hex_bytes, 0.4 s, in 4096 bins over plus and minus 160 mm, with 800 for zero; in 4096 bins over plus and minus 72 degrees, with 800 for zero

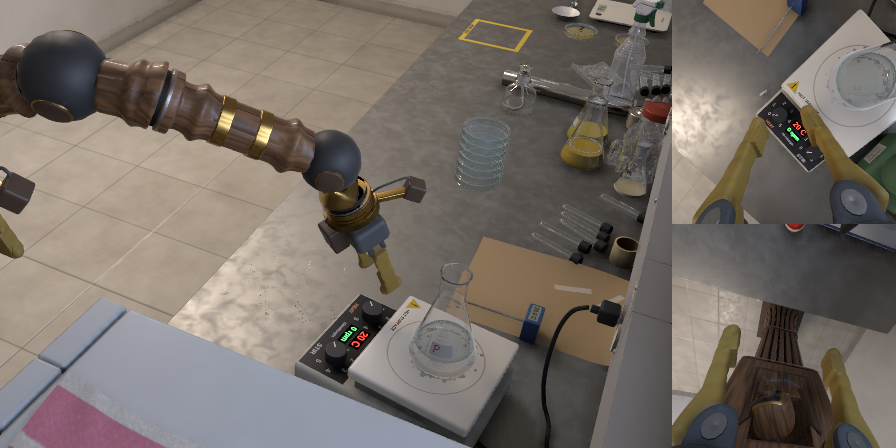R -338 483 525, 0 100 0, -43 0 -90, 100. L 83 650 751, 34 92 18, 47 0 -88, 42. Camera 1716, 2 61 79, 100 -4 0

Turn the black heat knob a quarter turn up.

8008008008008008000007957839BC858762724932
